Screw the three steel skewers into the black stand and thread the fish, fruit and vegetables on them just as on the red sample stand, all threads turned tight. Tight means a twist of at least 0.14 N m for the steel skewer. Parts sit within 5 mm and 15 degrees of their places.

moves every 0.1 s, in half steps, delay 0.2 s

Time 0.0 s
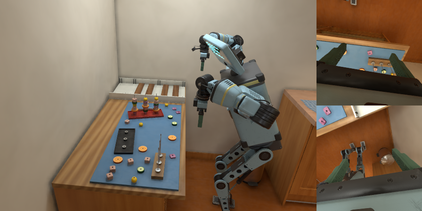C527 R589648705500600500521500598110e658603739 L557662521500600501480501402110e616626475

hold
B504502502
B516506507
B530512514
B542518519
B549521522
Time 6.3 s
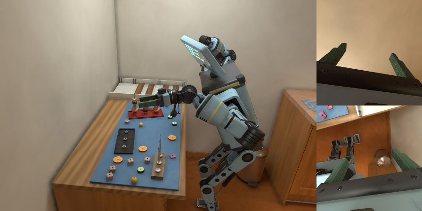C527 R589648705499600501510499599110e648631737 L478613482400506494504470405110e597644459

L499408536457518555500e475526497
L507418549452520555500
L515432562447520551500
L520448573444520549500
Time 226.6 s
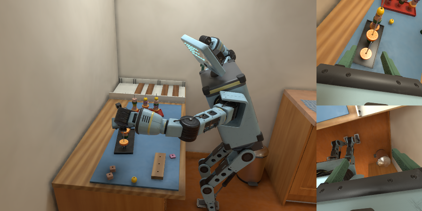C527 R589648705499600501511499599110e647632738 L453676529488571570599500516062e536648485

L500458500
L502478501
L500494500
hold
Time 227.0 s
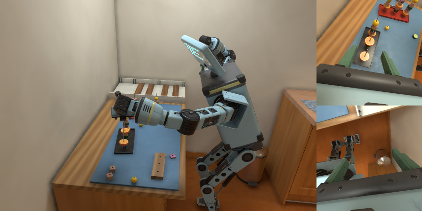C527 R589648705499600501510499599110e647632738 L453664529488571570599500516062e535643487

hold
B499499499
B494496490
B486489473
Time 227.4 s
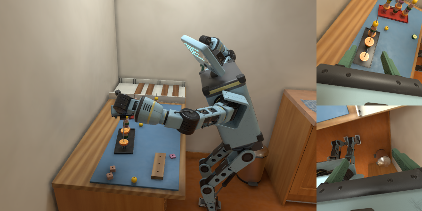C527 R589648705500600501511499599110e647632738 L453663529488571570599500516062e535643487

L505496503499500502500 B476482455
B469478444
B467477440
B470478445
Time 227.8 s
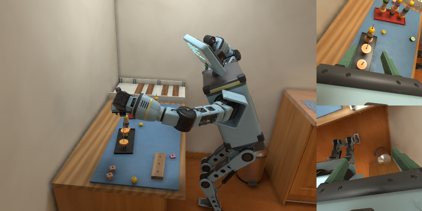C527 R606648711500600501520499598110e673632739 L454664550495571570600500507062e532643503

B477483457
B486490474
hold
hold
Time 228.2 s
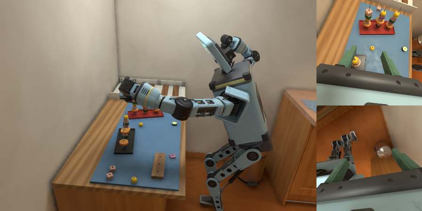C527 R637648719499600501535500594110e702632736 L463663583505571570600501492062e531643522

hold
hold
hold
hold
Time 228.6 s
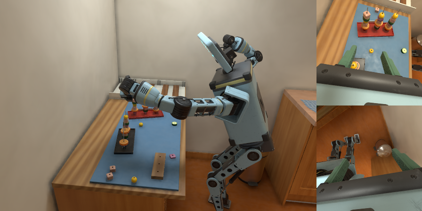C527 R637648719500600501535499594110e702632736 L462664583506571570600501491062e530643522

hold
hold
L501498516501494498485
L507494536499486497500
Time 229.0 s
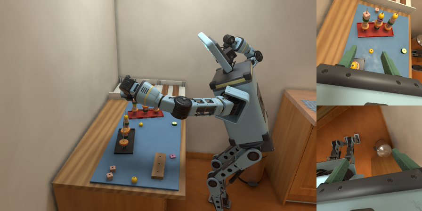C527 R638648719500600501535499594110e702632736 L462663583506571570600501491062e531643522

L509490557498476499500
L509488572500470500500
L511486583500466500500
L510486587500464500500
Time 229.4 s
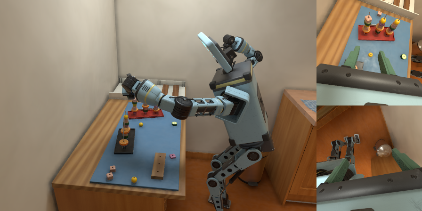C527 R638648719500600501535499594110e702632736 L463662590499571570600500502047e531642520

L512486588501462498500
L511488586503462499500e496464524
L511494586502462501500
L511502586500462500500
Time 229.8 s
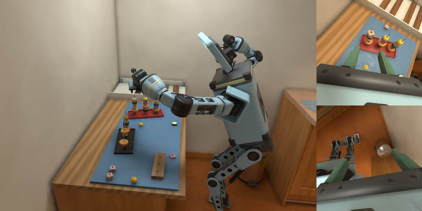C527 R638648719500600501535499594110e702632736 L465659611478571567595500531047e531636523

L511514586501464498500
L511526586501464498500
L510538585500462500500
L511546583500462500500
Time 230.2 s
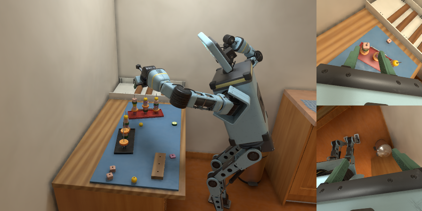C527 R638648719500600501535499594110e702632736 L467659628462571560585500553047e530631531

L512556581501462498500
L510564580501462498500
L510568577500464500500e495502606
L511572576500466500500e498512611
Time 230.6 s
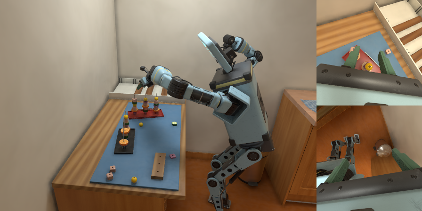C527 R638648719500600501535499594110e702632736 L469671649446571545564500577047e526626554

L511576571500466500500e503524612
L510576570500466500500
L511578568500468500500
L511576568500468500500
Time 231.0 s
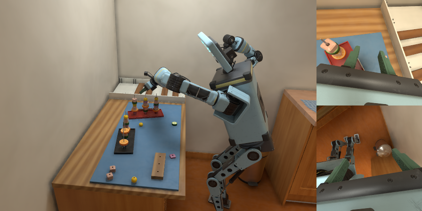C527 R638648719500600501535499594110e702632736 L472687665436571530542500591047e527631579

L512574564500470500500
L511566558500474500500
L508550545500480500500
L504534529500486500500
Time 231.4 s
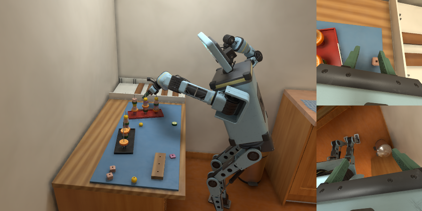C527 R638648719500600501535499594110e702632736 L474703680431571515521500598047e533645602

L501516513500492500500
hold
L500500500
hold
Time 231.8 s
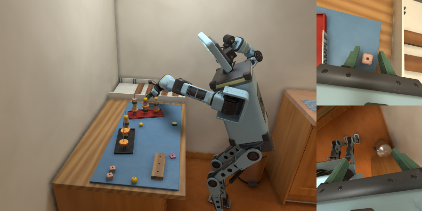C527 R638648719500600501535499594110e702632736 L475709685430571508512500599047e538650610

hold
L499500502e497512498
Le494522491
L498500499e492528490
Le494530488
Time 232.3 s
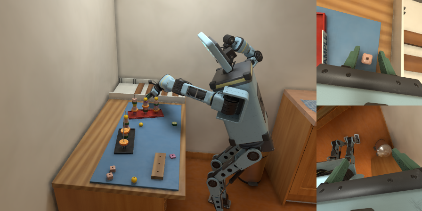C527 R638648719500600501535499594110e702632736 L475709685430571509512500599047e537651609

L499498502e497532491
L499496502502500501500e496532495
Le497532493
Le501534496
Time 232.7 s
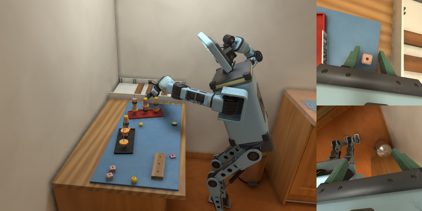C527 R638648719500600501535499594110e702632736 L475709685430571508512500599047e536660607

L500500500e501532498
Le501518498
L499500502
hold
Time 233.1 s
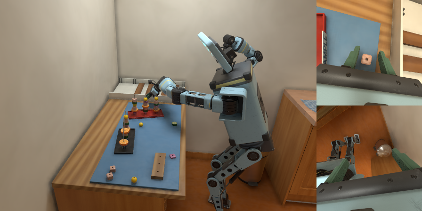C527 R638648719500600501535499594110e702632736 L475709685430571508512500599047e536666607

L500500500
hold
L500502500
L506510499500502500500
L511522498500504500500
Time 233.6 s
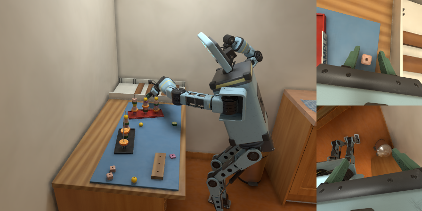C527 R638648719500600501535499594110e702632736 L475709685430571508512500599047e536665607

L509534497500504500500
L508540498
L506536499
L502526501
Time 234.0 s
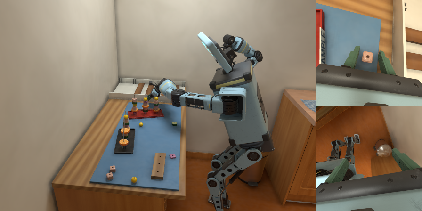C527 R638648719500600501535499594110e702632736 L477715685430571510514500599047e536669605

L500514500
hold
hold
L500500500500502500478
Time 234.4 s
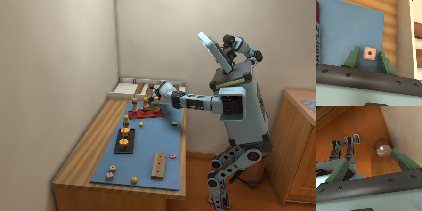C527 R638648719500600501535499594110e702632736 L477719685430571510514500599047e536671605

hold
L500500500500500500500
hold
hold
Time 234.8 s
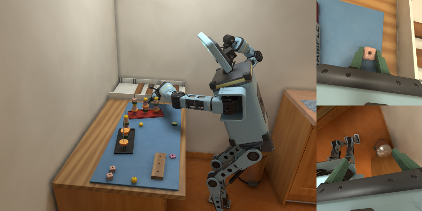C527 R638648719500600501535499594110e702632736 L477719685430571511515500599028e536671605

hold
L499480497
L502458494
L507434476500498500500
L515420457
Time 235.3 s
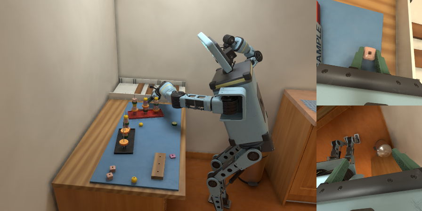C527 R638648719500600501535499594110e702632736 L477715684430571510515500599028e535669604

L518414442500496500500
L522414433500496500500
L522414430499496502500
L521416427500496500500
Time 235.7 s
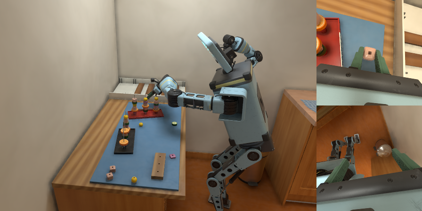C527 R638648719500600501535499594110e702632736 L481699675430571509513500599028e529663595

L520418426498494499500
L518420422498494499500
L512430413500494500500
L506442404500494500500
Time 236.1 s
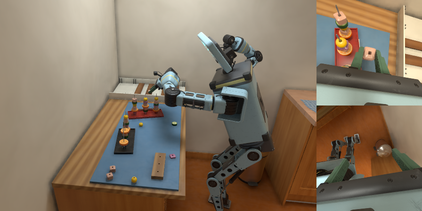C527 R638648719500600501535500594110e702632736 L485681659429570507510500600028e523655581

L496454397498492499500e494466411
L491466394498492499500e500460405
L486476390498492499500e505476399
L482484390498492499500
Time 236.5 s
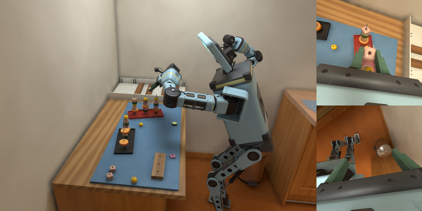C527 R638648719500600501535500594110e702632736 L486669638429570504505499600028e521648563

L476492391500492500500
L473498391500494500500
L473504391500494500500
L472506393500492500500
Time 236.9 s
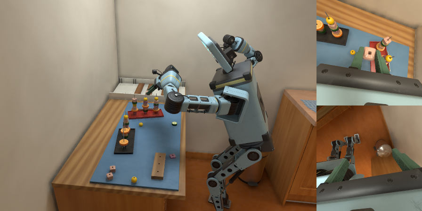C527 R638648719500600501535500594110e702632736 L481666612429571500500499600028e524646537

L470508392498492499500e537508411
L469508393498492499500e541506416
L469508393500492500500e545510422
L471510395500492500500
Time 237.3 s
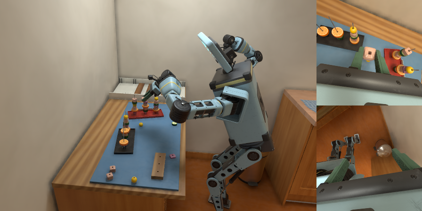C527 R638648719500600501535500594110e702632736 L475668588429571496494500600028e532649518

L470506392499492502500
L469510393499494502500
L469508393500494500500
L469508393500492500500
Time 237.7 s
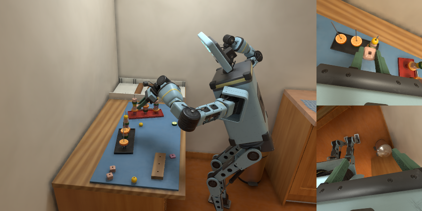C527 R638648719500600501535499594110e702632737 L468670564429570492489500599028e543652503

L473506399500492500500
L476506408500494500500
L480506430500496500500
L486504454
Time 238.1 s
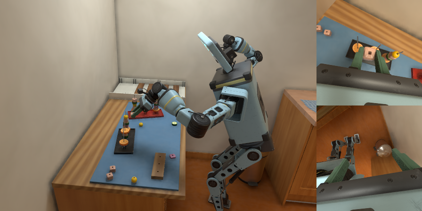C527 R638648719500600501535499594110e702632737 L463672542430571489484500599028e552653494

L493500478499498502500
L497500493
hold
hold
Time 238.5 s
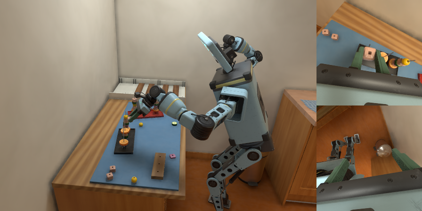C527 R638648719500600501535499594110e702632737 L461672536430570487483500598028e554654492

L482502497
L463506497
L453512497
L456516496
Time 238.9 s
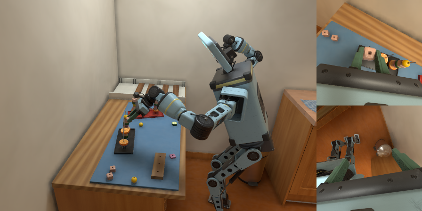C527 R638648719500600501535499594110e702632737 L457673535430570487482500598028e552654494

L473518496
L491522499
L499522502
L500524500
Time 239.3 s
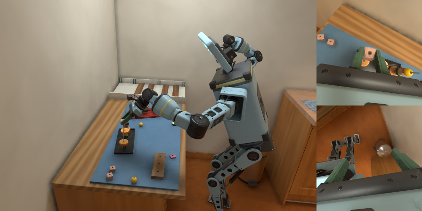C527 R638648719500600501535499594110e702632737 L451677534430570487482500598028e550655496

L500534500
L500550500501500498500
L500570500
L498584499
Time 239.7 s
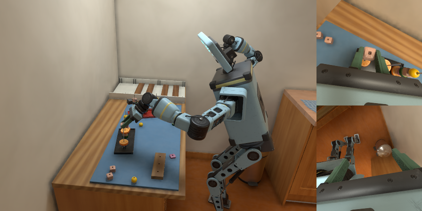C527 R638648719500600501535499594110e702632737 L451685534430571487483500598028e550657495

L500582500e505512496
L499572502502500501500e500508500
L499552502
L500534500
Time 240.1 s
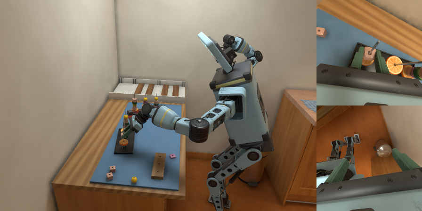C527 R638648719500600501535499594110e702632737 L451702534430571488482500598028e551660495

L500518500
L500506500500500500511
hold
hold
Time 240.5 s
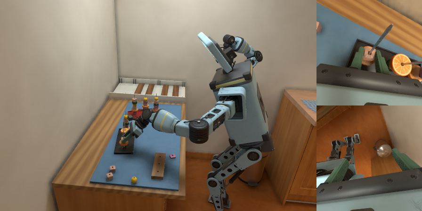C527 R638648719500600501535499594110e702632736 L451706534430570488482500598037e551661495

hold
hold
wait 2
L513490502
L528480502500500500508
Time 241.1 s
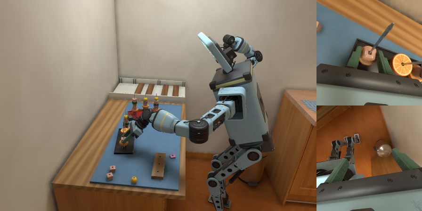C527 R638648719500600501535499594110e702632736 L451706534430570488482500598039e551661495

L537478489
L538484470
L533494442
L523504421
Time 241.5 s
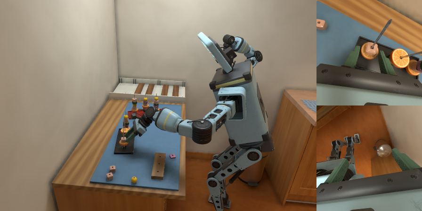C527 R638648719500600501535499594110e702632736 L458702532430570488482500598047e557659491

L519508409
L519510406
L518512403
L518512403
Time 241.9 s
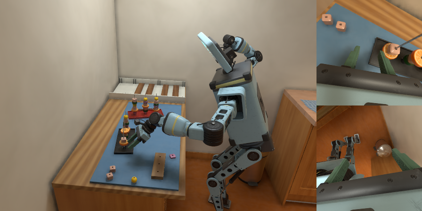C527 R638648719500600501535499594110e702632736 L463704513430570488482500598047e569656483

L517512402
L518512403
L518512403
L517510405e531498490
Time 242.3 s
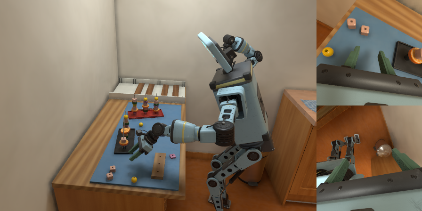C527 R638648719500600501535499594110e702632736 L467706492430570488483500598047e579653480

L516510411
L515508423
L512510440
L507504459
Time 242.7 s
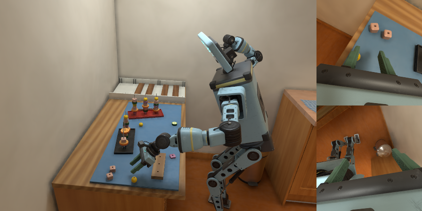C527 R638648719500600501535499594110e702632737 L471708472430571488483500598047e585652478

L503502482
hold
hold
L500500500
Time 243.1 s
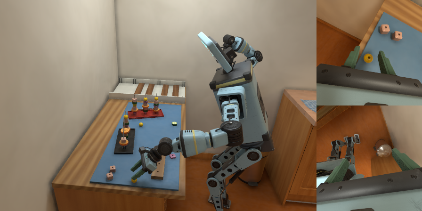C527 R638648719500600501535499594110e702632737 L472709467430571488483500598047e585652478

L500502500
L501512503
L501522506
L500534507
L501542506
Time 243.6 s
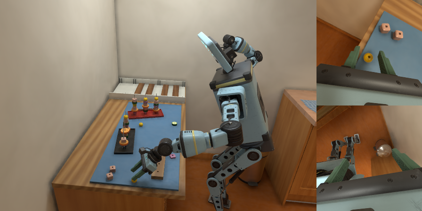C527 R638648719500600501535499594110e702632737 L472711467430570488483500598047e585652478

L501536503
L500526500
L500512500
hold
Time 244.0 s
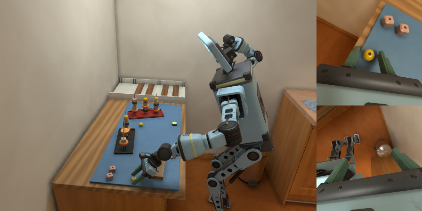C527 R638648719500600501535499594110e702632737 L472719468430570488483500598047e583653478

hold
L501500498500500500478
hold
hold
hold
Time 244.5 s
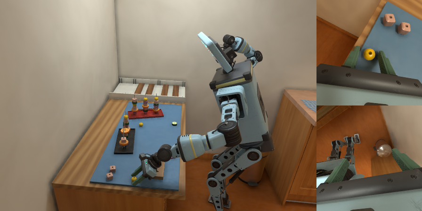C527 R638648719500600501535499594110e702632737 L472719468430570488483500598037e583653479

hold
hold
L501482503
L499462509
L496446531500498500500
